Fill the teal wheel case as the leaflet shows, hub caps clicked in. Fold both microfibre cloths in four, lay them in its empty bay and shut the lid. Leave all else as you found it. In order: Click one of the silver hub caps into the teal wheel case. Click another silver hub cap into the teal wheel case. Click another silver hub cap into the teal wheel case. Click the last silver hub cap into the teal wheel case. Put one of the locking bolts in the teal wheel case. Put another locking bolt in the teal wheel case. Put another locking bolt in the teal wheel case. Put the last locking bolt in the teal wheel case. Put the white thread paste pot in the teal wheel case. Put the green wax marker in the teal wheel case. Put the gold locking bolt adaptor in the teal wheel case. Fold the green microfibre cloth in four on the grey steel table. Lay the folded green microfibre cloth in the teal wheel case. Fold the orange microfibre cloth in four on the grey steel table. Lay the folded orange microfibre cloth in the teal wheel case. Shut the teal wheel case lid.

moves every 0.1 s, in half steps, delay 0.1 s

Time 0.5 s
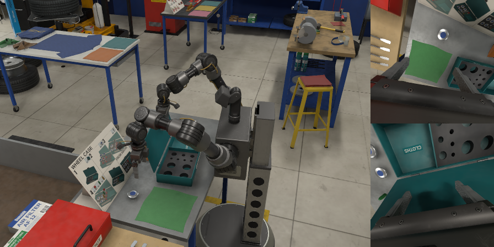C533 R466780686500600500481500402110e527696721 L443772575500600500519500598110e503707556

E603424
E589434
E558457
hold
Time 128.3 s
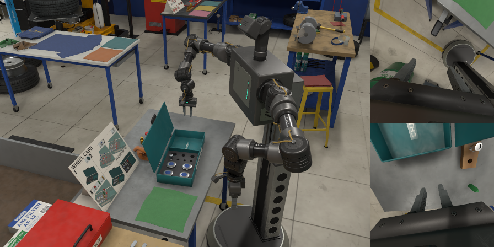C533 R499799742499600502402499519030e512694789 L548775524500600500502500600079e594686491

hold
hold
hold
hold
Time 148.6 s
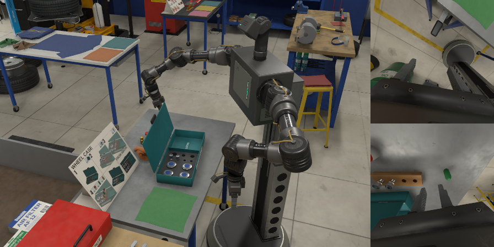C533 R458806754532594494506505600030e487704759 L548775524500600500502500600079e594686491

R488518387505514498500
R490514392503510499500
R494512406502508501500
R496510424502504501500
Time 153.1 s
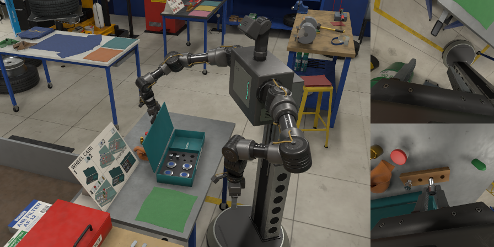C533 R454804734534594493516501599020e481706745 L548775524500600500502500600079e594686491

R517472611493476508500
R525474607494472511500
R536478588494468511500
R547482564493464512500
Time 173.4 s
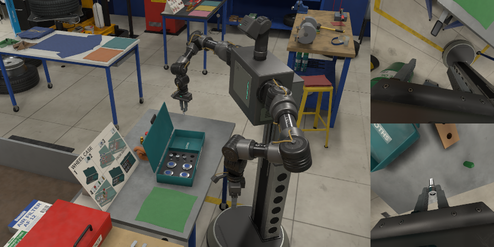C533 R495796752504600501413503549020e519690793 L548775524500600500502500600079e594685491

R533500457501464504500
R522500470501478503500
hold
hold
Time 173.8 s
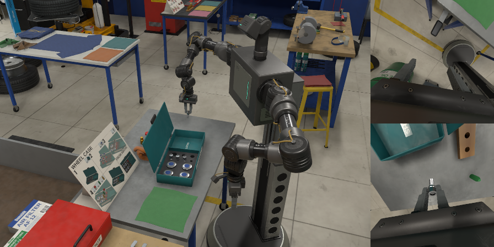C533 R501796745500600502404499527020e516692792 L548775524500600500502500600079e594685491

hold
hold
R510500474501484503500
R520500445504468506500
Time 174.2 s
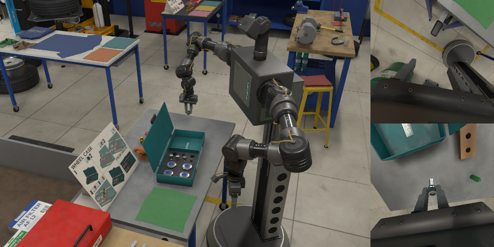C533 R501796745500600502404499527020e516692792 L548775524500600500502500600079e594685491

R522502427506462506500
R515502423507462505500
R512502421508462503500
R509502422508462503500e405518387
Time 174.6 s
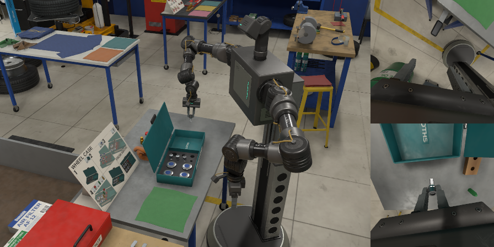C533 R505796732495600505400495503020e503696781 L548775524500600500502500600079e594685491

R508502420508462503500e409518371
R508500420508462503500
R509500418508462503500
R509502418509462505500
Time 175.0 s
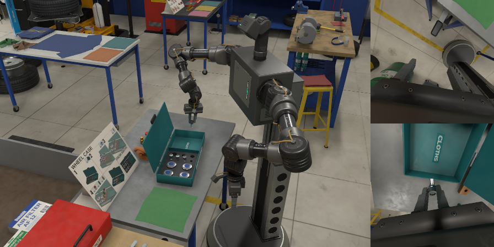C533 R506797717491599508403493478020e485700756 L548774524500600500502500600079e594685491

R509502418507462505500e453502332
R509502418507462505500e466492330
R508500420508462503500e484480334
R508502420508462503500e498484348
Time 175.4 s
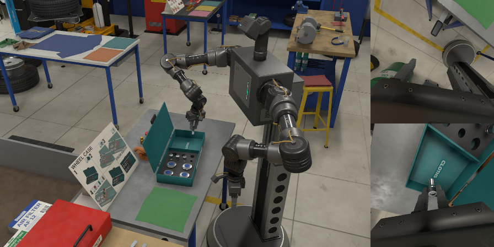C533 R508797698485598510414492449020e475701722 L548775524500600500502500600079e594686491

R503504420507460505500
R502504420507462505500e518492379
R498506412509462505500e522480374
R492508404511462506500e532486382
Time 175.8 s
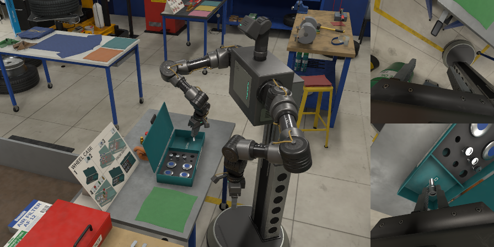C533 R509798681479597511432493427020e476699694 L548775524500600500502500600079e594686491

R486512397511464506500e537500403
R482516398512466509500
R482526410510470508500
R485532431507474505500
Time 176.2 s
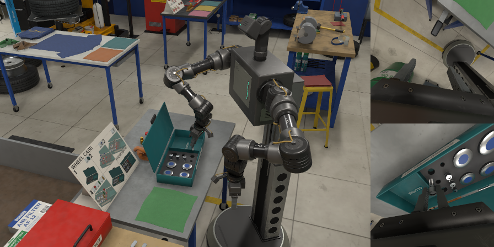C533 R506801660472595513453498412020e483698672 L548775523500600500502500600079e594686491

R491540461503484503500e516540485
R496540488
R499528502
hold
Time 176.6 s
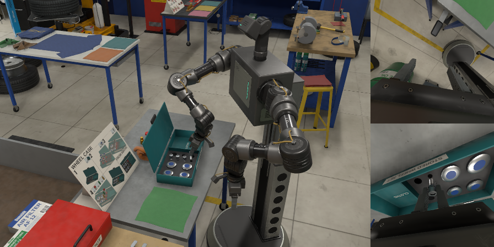C533 R504809650468594512465500406020e487705666 L548775524500600500502500600079e594686491

hold
hold
hold
R502502501
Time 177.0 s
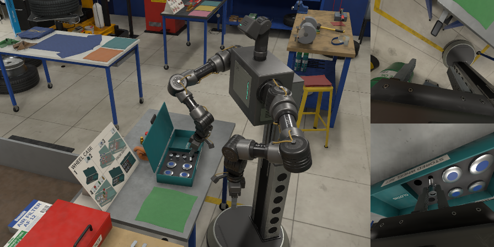C533 R504810651467594512464500407020e487706667 L548775524500600500502500600079e594686491

R506506502
R506508502
R502508501
R500508500
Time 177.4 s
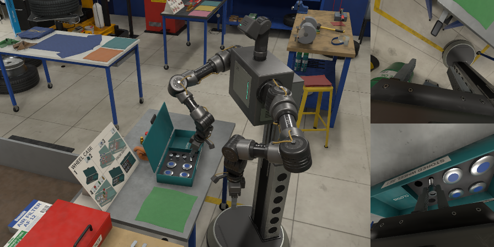C533 R505811651468594512464500407020e487707666 L548775524500600500502500600079e594686491

R500508500
R499508502
R499508502
R499508502
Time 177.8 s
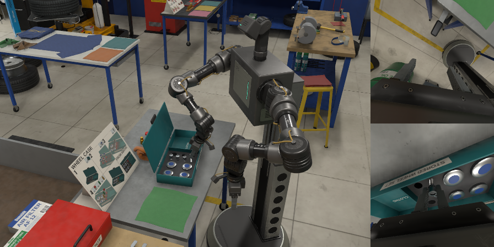C533 R505813651468594512464500407020e488709667 L548775524500600500502500600079e594686491

R502508501
R502508501
R500508500
R500506500
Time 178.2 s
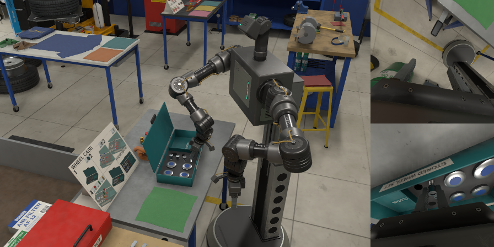C533 R505815651468594512464500407020e488710667 L548775524500600500502500600079e594686491

R500506500
R500508500
R500508500
R500508500
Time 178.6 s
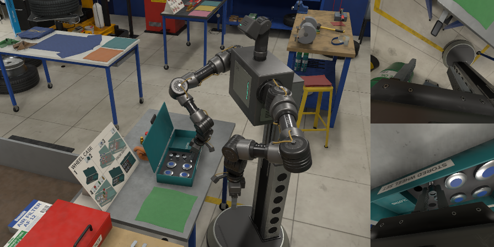C533 R505816651468594512464500407020e488712667 L548775524500600500502500600079e594686491

R500508500
R500508500
R502508501
R501508503
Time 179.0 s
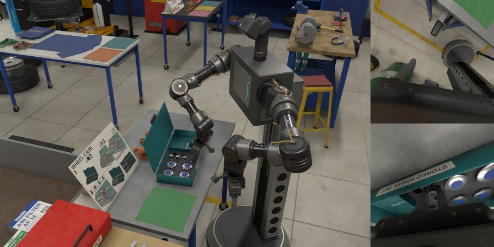C533 R505818651468594512464500407020e489713667 L548775524500600500502500600079e594686491

R500500500
hold
R499500502
hold
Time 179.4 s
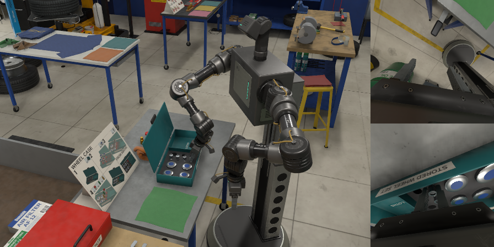C533 R505818651467594512464500407020e489713667 L548775524500600500502500600079e594686491

hold
hold
R500500500500500500510
R500500500
hold
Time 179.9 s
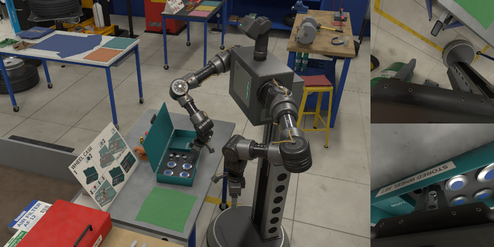C533 R505818651467594512464500407020e489713667 L548775524500600500502500600079e594686491

hold
hold
hold
R504476499
R507450505500502500500
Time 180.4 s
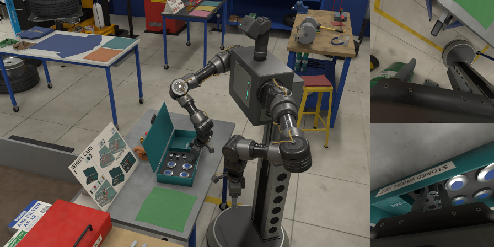C533 R505818651468594512464500407030e489713667 L548775524500600500502500600079e594686491

R506436525497508497500
R504440555495518492504
R502454584490526488500
R497470603488530485506
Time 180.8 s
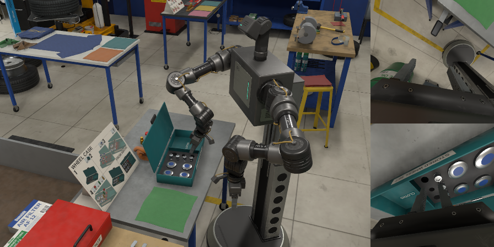C533 R506805658472595512457498410030e484705671 L548775523500600500502500600079e594686491

R496480611488532485500
R496484609488532487500
R500486606489534490500
R499488602492536493500e494502662
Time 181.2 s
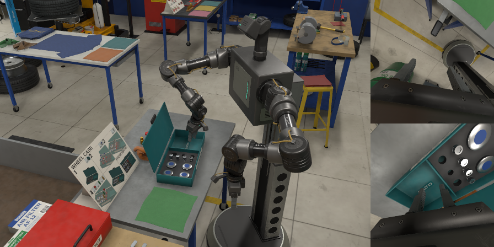C533 R505801680483598508437496422036e475700699 L548775524500600500502500600079e594686491

R497490601494536494500
R497494603496538494504e525504666
R496496605495538496500e541498668
R497496607495538496505e565504679
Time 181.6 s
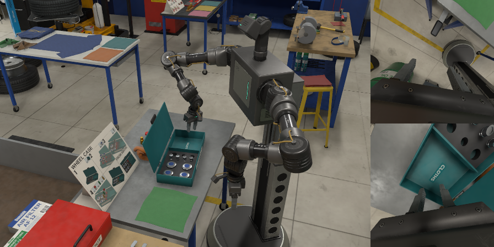C533 R505799701490599507419496442036e476700733 L548775524500600500502500600079e594686491

R497494607493538495500
R497494607495538496500
R496494605495538496500
R493494602493536495500
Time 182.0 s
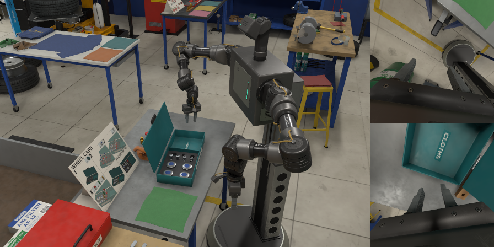C533 R504798723494600505406496466041e492698768 L548774524500600500502500600079e594686491

R486496597493538495500
R477496592495538496503
R464498583495538496500
R451500576497538497505
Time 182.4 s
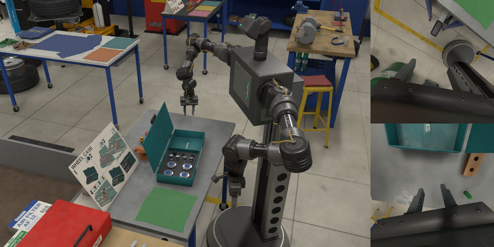C533 R501797743499600501400499493041e514694790 L548775524500600500502500600079e594686491

R431502566499538497500
R415504558500538500500
R403506545500536500500e467496479
R395506536500534500500e453494470
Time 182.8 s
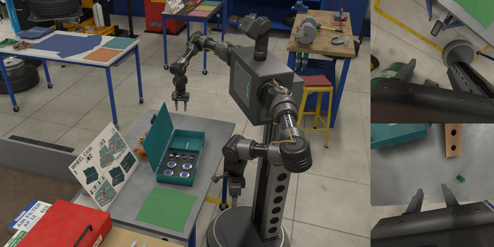C533 R486798757500600500402500521046e519692793 L548775524500600500502500600079e594686491

R390506532502534501500
R391506531502534501504
R395508519502536501500
R399510504501536503500
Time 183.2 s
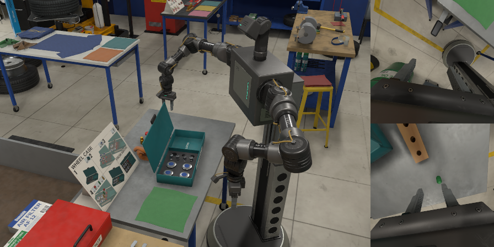C533 R466799763501600500409501541046e508692786 L548775524500600500502500600079e594686491

R407514475501530503500
R420518445499520502500
R441520417500512500500
R457520401502508501500
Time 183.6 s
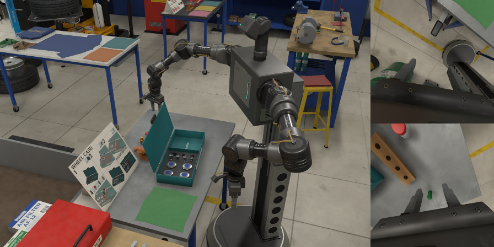C533 R445803757500600499420501560050e495697772 L548775524500600500502500600079e594686491

R466520394502506501500
R470518395
R473518399500504500500
R476518408499506502500
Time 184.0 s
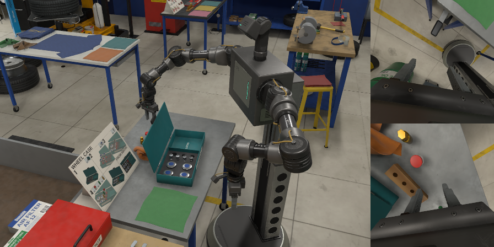C533 R438807735501600500423500563050e485702757 L548775524500600500502500600079e594686491

R481514429
R486508450
R492504474500502500500
hold
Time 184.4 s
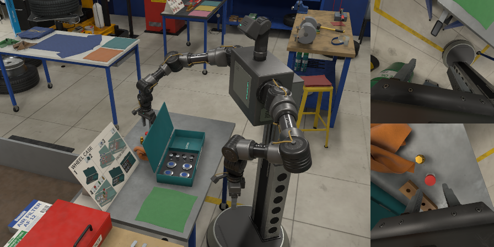C533 R434809722500600500424500565050e481705745 L548775524500600500502500600079e594686491

R502500501500500500500
hold
hold
hold
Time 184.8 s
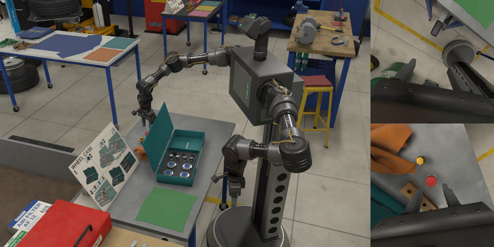C533 R435809721500600500425500566050e480706743 L548775524500600500502500600079e594686491

R499508497
R499518497500500500496
R499528496
R498534495
R499540496
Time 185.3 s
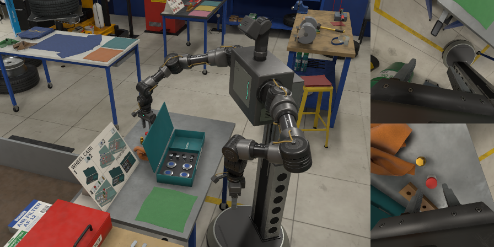C533 R434812721500600500425500566046e480708742 L548775524500600500502500600079e594686491

R501538498
R501530498
R500518500
R499508502
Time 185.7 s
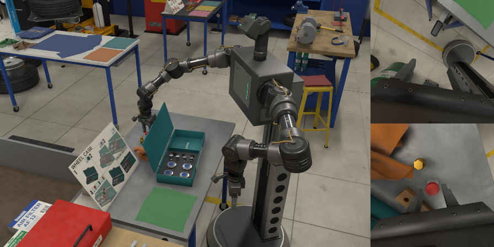C533 R434820720500600500425500566046e481713737 L548775524500600500502500600079e594686491

hold
R500500500
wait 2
R500500500500500500460
R500500500500500500460
R500500500500500500460
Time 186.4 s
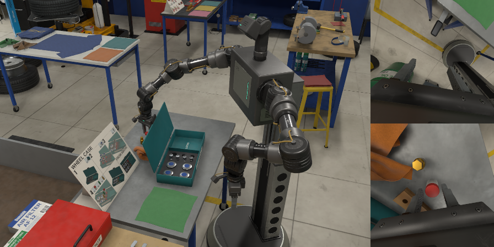C533 R434821720500600500425500566046e481714736 L548775524500600500502500600079e594686491

hold
R500500500500500500468
hold
hold
hold
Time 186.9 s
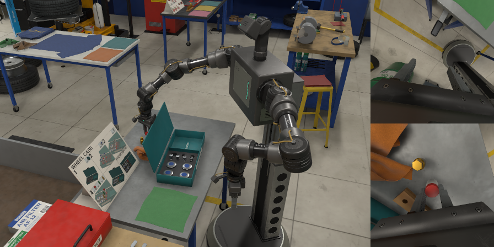C533 R434821720500600500425500566031e481714736 L548775524500600500502500600079e594686491

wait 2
R500474500
R501446504
R503422522500498500500
R510418544500496500500
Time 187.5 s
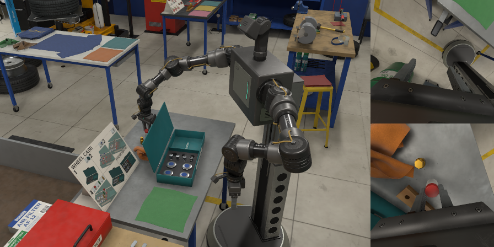C533 R434814721500600500424500566031e480710740 L548775524500600500502500600079e594686491

R518434575500494500500e519442577
R523460600498492499500
R525478611499490497500
R527480614500490500500
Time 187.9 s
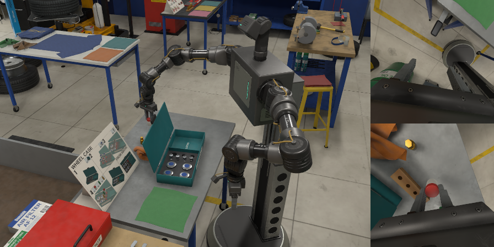C533 R438802737499600500421500562031e484699755 L548775524500600500502500600079e594686491

R532480610500490500500
R541480604500490500500
R562482582501482498500
R581484557500474500500
